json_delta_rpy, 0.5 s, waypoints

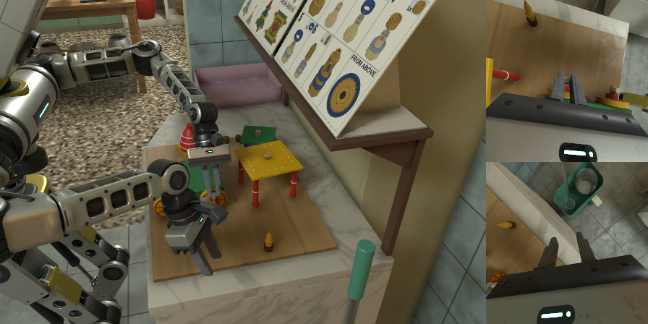R 486 -363 146, 31 -14 -94, -42 -91 0, 36. L 505 -89 100, 6 -57 -82, -99 -10 0, 12. Base. Camera 491 -916 775, 9 81 -58, 99 -12 -1

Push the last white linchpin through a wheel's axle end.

{"right": {"position": {"x": 0.0, "y": 0.0, "z": 0.1}}, "left": {"position": {"x": 0.0, "y": -0.1, "z": -6.8}, "rotation": {"roll": 0.0, "pitch": -0.5, "yaw": 0.0}, "grip": 0.00}}
